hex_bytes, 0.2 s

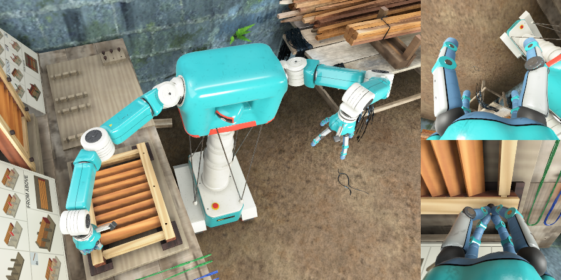R -333 1151 370, 1 100 1, -41 1 -91, 6, tips 0 -9 123, 9 0 123, 0 10 124, -9 0 124. L 481 910 678, 0 100 0, -96 0 -28, 126, tips 0 73 123, 73 0 123, 0 -73 123, -73 0 123. Base. Camera 1253, 5 81 58, 100 -6 0

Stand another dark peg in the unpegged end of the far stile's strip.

7FD7F87AA800800800D8D8007787FC8848007F980087E7FE77E800800800800800800800800000800800800800800800800800800800800800800800800
